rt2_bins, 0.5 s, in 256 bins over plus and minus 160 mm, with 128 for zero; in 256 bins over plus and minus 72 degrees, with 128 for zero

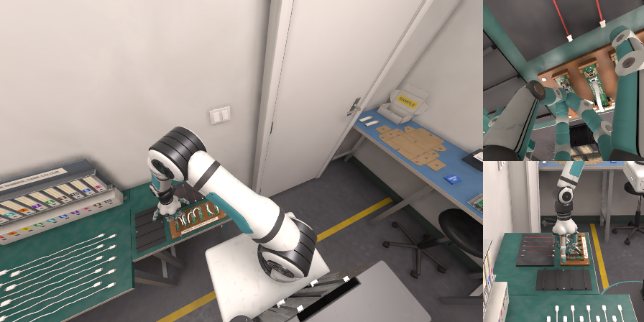R 471 347 855, -6 10 -99, -98 -18 4, 0, tips 0 -6 142, 89 -29 145, 6 6 143, -6 5 143, -90 -30 145. Base. Camera 12 159 1731, 58 -26 -77, -40 -92 0

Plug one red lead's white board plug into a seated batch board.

0 132 129 129 128 128 128 225 128 120 132 142 124 119 133 135 132 123 136 132 113 123 118 128 128 128
